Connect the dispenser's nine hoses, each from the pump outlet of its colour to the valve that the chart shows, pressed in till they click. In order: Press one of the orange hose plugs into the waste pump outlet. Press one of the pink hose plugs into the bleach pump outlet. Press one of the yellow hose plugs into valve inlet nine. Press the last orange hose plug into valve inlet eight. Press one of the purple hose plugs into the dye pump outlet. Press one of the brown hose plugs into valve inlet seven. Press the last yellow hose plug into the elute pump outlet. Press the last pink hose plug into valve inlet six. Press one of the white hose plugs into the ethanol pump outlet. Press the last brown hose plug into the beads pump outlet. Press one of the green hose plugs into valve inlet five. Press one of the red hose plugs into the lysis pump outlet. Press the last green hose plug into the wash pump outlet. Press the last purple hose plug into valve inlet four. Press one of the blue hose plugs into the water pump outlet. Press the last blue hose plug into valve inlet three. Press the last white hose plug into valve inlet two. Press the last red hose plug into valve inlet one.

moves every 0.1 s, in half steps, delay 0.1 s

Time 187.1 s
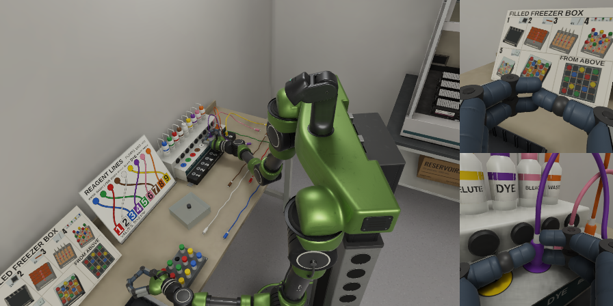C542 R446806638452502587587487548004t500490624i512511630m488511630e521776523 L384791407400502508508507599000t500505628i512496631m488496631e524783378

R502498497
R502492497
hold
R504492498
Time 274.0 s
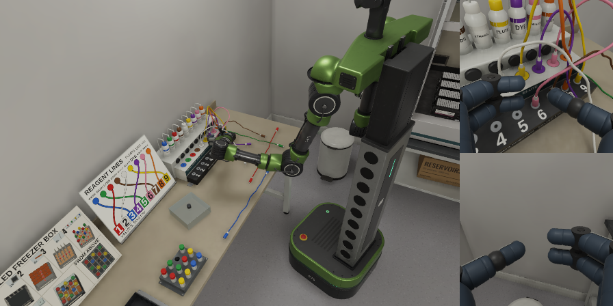C542 R684797733521506597597492479022t500480630i512519631m488519631e646783601 L461790611459544580590502544022t500520630i512480630m488481631e552781542

L620522596447486449500
L621524594447484449500
L622524592448480450500
L623526591447478452500
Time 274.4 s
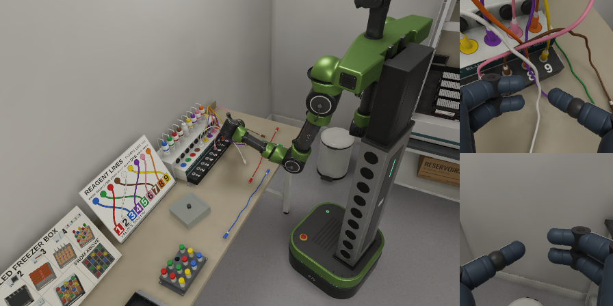C542 R684797733521506597597492479022t500480630i512519631m488519631e646783601 L480794626471575560585492551022t500520630i512480630m488481631e555781547

L624530589445474452500
L624532585442470453500
L623536579442468458500
L618538572444466461500
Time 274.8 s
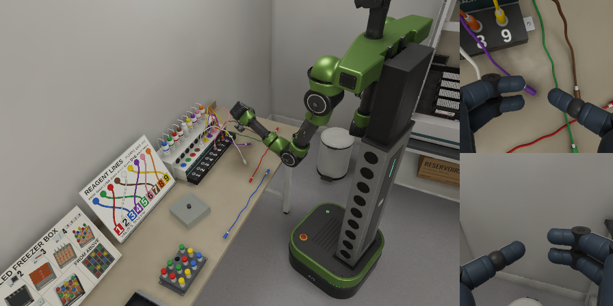C542 R684797733521507597597492479022t500480630i512519631m488519631e646783601 L500800640488594531575488565022t500520630i512480630m488481631e554779557

L605544562450470470500
L586554547458474477500
L563560531470480484500
L541562518481486489500
